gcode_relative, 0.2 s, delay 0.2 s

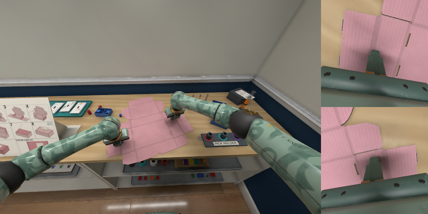R 626 -99 20, 24 6 -97, 30 -95 1, 0. L 466 208 17, 25 7 -96, 29 -96 1, 0. Base. Head -2 43. Camera 152 -3 572, 73 -3 -68, -3 -100 0

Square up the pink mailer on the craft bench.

T1 G91 G1 X-0.9 Y-0.1 Z0.0
T2 G91 G1 X-0.7 Y0.0 Z-0.1 A0.0 B0.1 C-0.2 S0.0
